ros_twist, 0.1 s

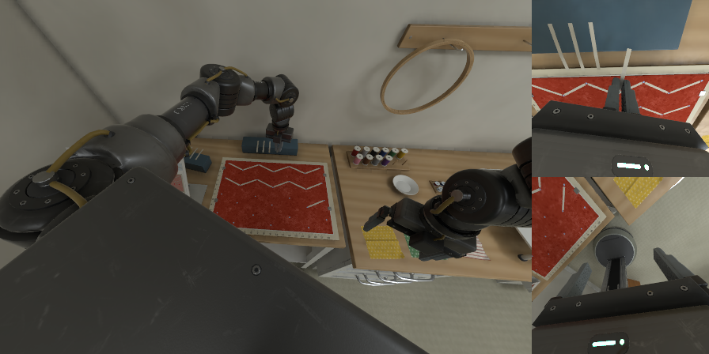R 354 -154 1108, 0 0 -100, 0 -100 0, 110. L 634 295 900, 1 0 -100, 23 -97 0, 6. Base. Head 32 56. Camera 111 38 1519, 47 30 -83, 53 -85 0

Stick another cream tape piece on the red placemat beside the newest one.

right_twist: {linear: {x: 0.000, y: 0.000, z: 0.000}, angular: {x: 0.00, y: 0.00, z: 0.00}}
right_gripper: {position: 0.110}
left_twist: {linear: {x: -0.112, y: -0.126, z: 0.012}, angular: {x: -0.03, y: 0.01, z: -1.28}}
left_gripper: {position: 0.007}
cmd_vel: {linear: {x: 0.000, y: 0.000}, angular: {z: 0.00}}
head: {pan: 0.00, tilt: 0.00}
